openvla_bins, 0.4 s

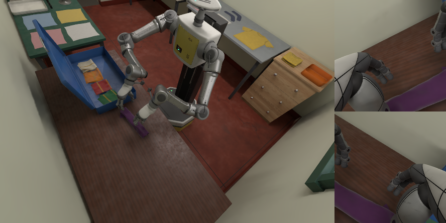R -273 -48 1033, 1 66 75, -68 55 -48, 73, tips 11 6 134, 26 96 136, 7 96 135, -11 44 71. L -170 48 992, -25 47 85, 67 -54 50, 74, tips 11 -6 134, 26 -96 135, 7 -96 135, -11 -43 71. Base. Camera 1776, 14 -53 -84

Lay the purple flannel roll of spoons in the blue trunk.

128 150 142 142 123 138 183 128 128 128 128 128 128 128 128 128 128 128 128 133 155 138 133 133 130 182 128 128 128 128 128 128 128 128 128 128 128 128 128 128 128
